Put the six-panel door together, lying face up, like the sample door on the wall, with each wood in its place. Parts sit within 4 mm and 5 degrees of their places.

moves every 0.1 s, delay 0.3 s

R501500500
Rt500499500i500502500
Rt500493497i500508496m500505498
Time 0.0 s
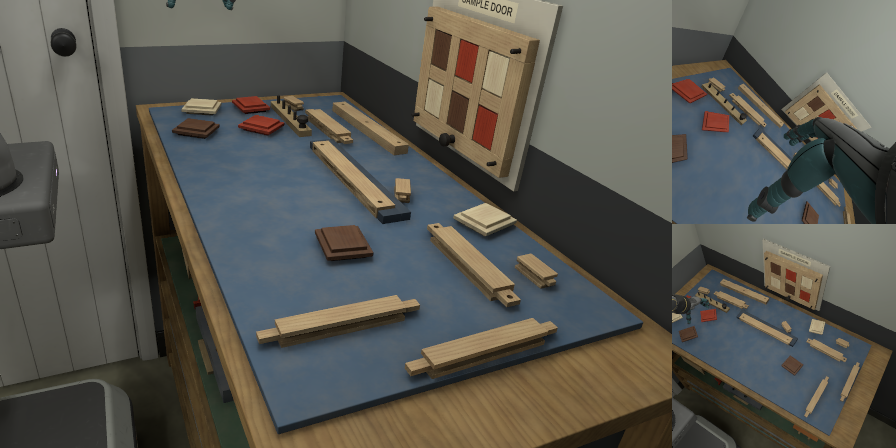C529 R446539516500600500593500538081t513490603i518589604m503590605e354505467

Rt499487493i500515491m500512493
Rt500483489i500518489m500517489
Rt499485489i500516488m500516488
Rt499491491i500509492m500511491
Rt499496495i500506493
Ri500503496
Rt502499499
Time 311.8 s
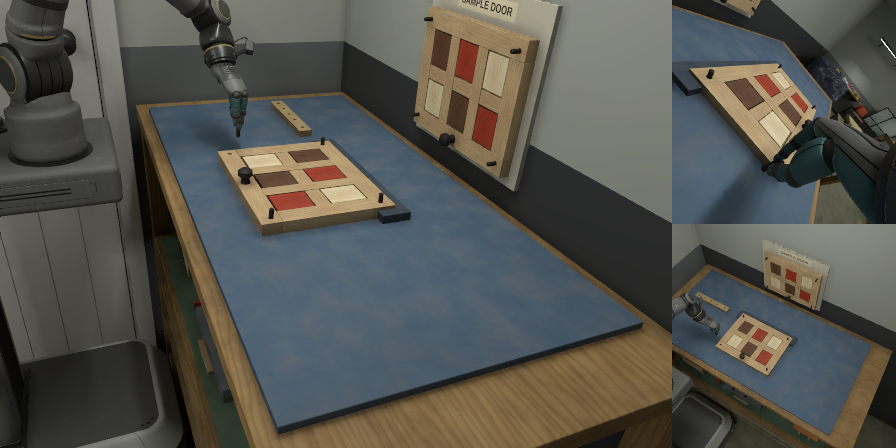C529 R459597523500600500543500410000t514530604i514546606m506537556e396511500

hold
hold
hold
hold
R500504500497500500500
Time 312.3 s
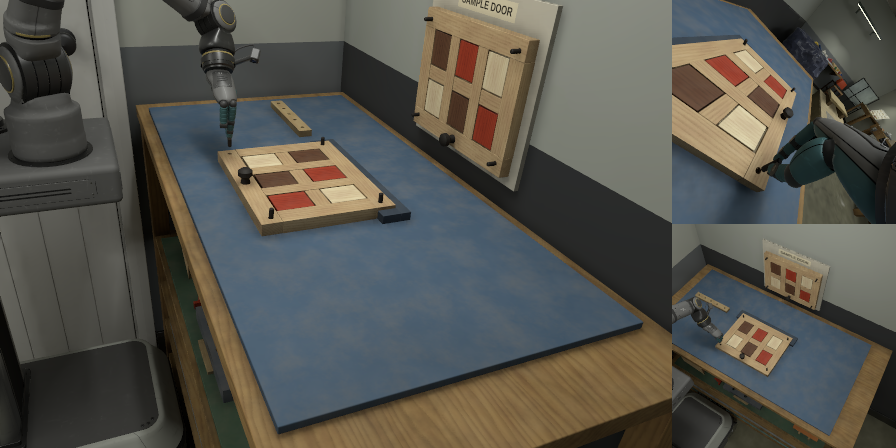C529 R457598513500600500524501403000t514530604i514546606m506537556e394510499

R500507501495500499500
R501509501
R501508500
R501507500
R500506500
R500506500
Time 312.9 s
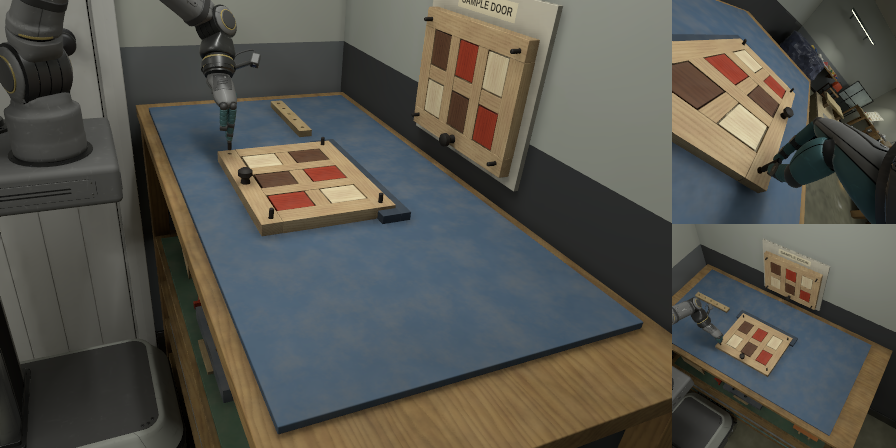C529 R457600513500600496524496403000t514530604i514546606m506537556e397511498

R500505500
hold
hold
R501502500
hold
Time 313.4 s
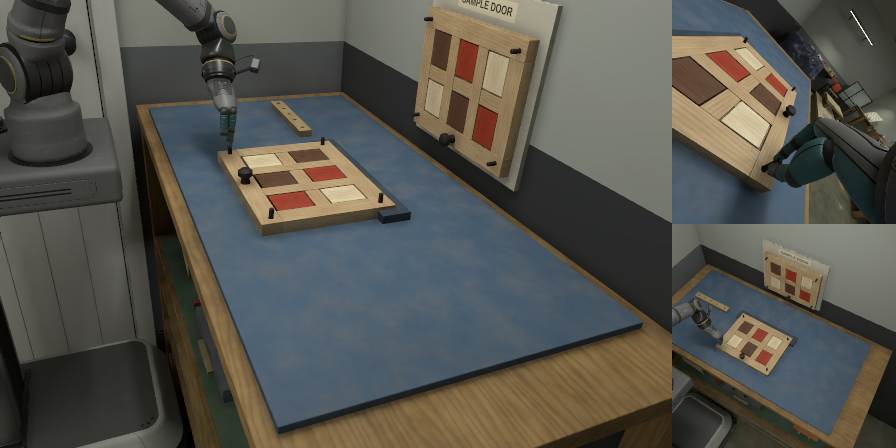C529 R457602513500600496524496403000t514530604i514546606m506537556e399512497

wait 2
Rt499502499i500496499
R500502500t501500500i500499500
R500501500t500499500i500501500
R500499500t500498500i500502500
R500493500t500498500i500502500
R500488500t500497500i500503500
R500485500t500493500i500509499m500500502
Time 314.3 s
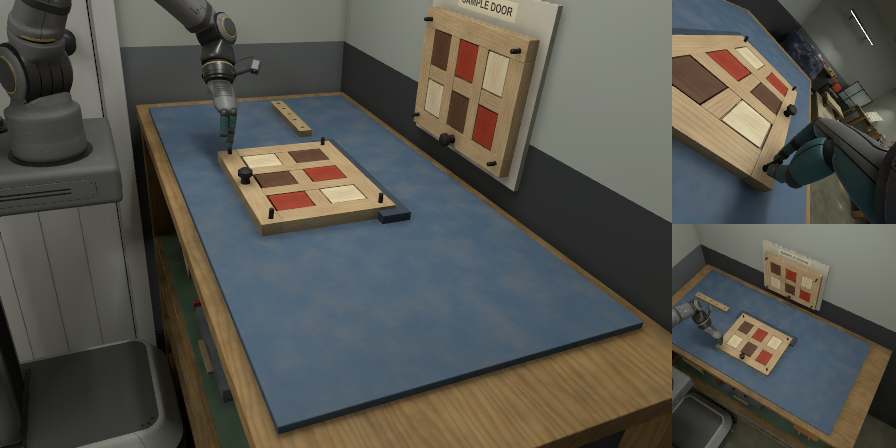C529 R457602513500600496524496403000t514529604i514547606m506537556e399512497

R501486500499500500500t499495500i499508499m500500504
R499491505497500499500t499497500m500500504
R498495509494500498500m500500504
R497499512492500497500
R497500512492500497500
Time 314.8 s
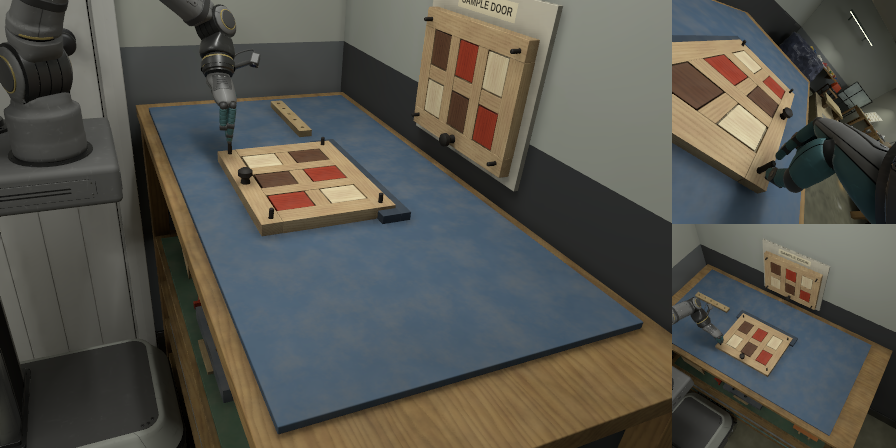C529 R457599513500600496524496403008t514524604i514552606m506537557e396511498

R499500509
Rm499500501
hold
R500500500
hold
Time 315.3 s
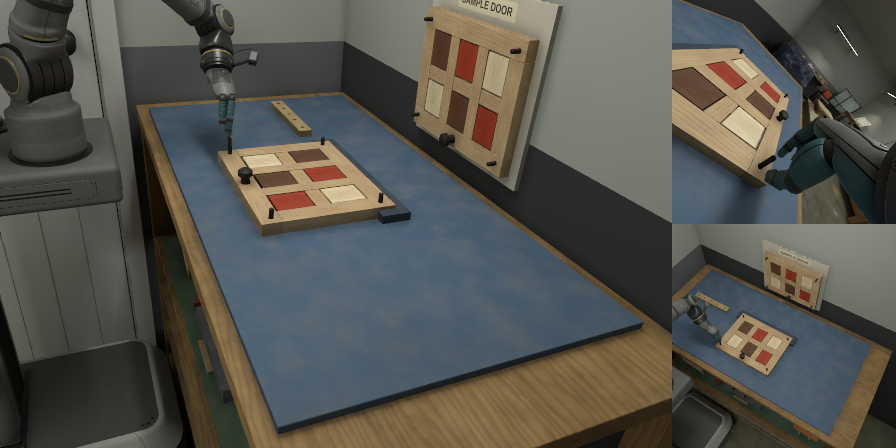C529 R456597517503599488524487404012t513522604i513557605m506537561e400512500

hold
R500504500
R501507500
R501508500
R501507501
R500508501i500499500
R500510501
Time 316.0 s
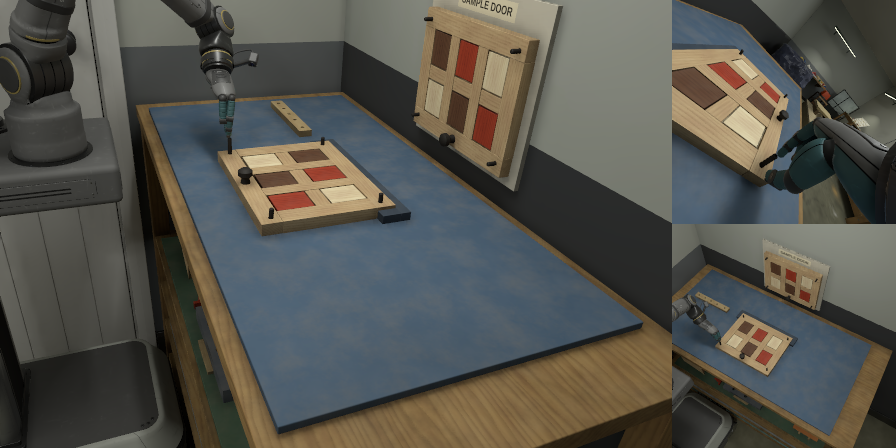C529 R456598517504599486523486404012t513522604i513557605m505537562e401513500

R500513500
R501515500i500498500
R501515500
R501514501i500497500
R500512501
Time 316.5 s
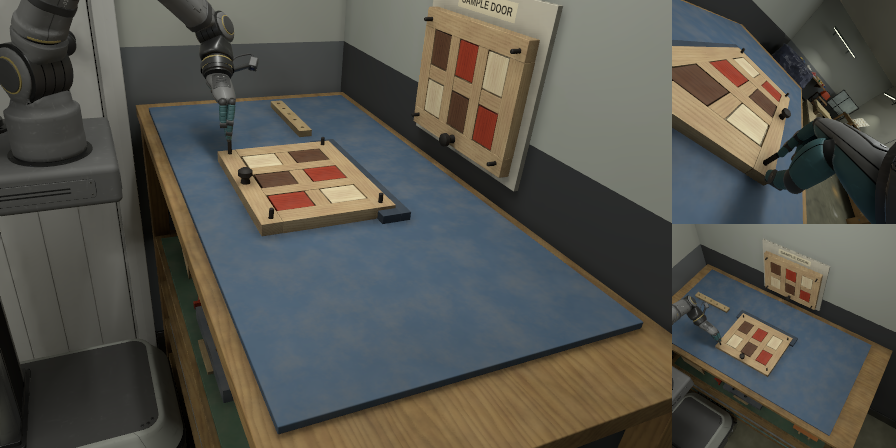C529 R456600518504599485523485404013t513522604i513558605m505537562e403514500

R500509500
hold
Ri501497500
Ri501497500
hold
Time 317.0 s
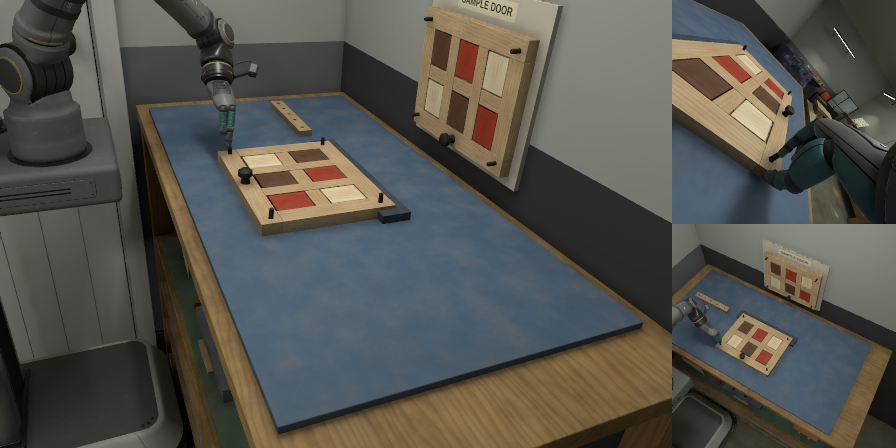C529 R456603518504599485523484404012t513522604i512557605m505537562e406516500

R501499500503500502500t500494500i501504500
R501485500505500502500t500488500i501512501e481489501
R499468498508500503500t500485500i501518500
R495451496510500503500i500515500
R490444493511500504500i499506499
R484448491509500503500i499500500e409482560
R479456489e412496571
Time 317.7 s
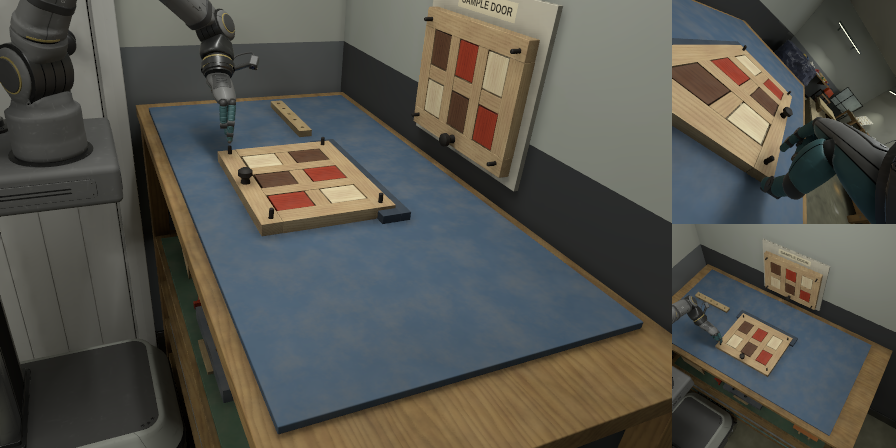C529 R456598517502599490523490403031t513511605i514570606m505537562e401513500

R477461490e425507562
R479466491501499499500i500499500e444511540
R483473492
R489484495
hold
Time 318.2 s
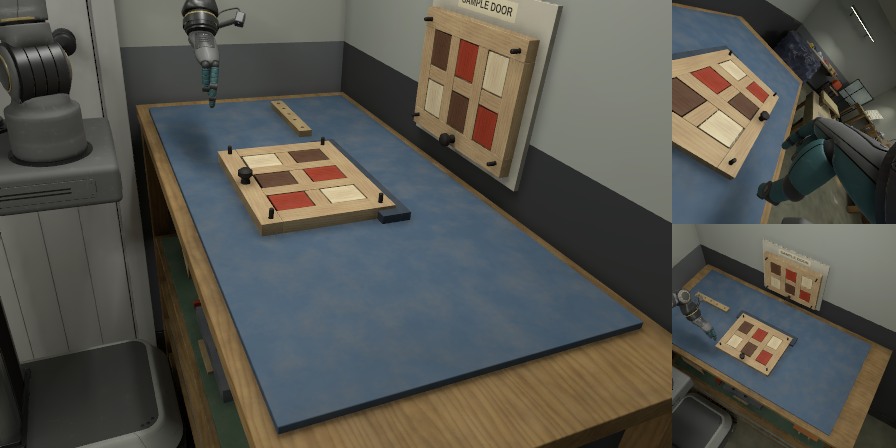C529 R448579514500600500523500403036t513506604i513572605m505537562e370507520

hold
hold
hold
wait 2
R501501499
R502501499
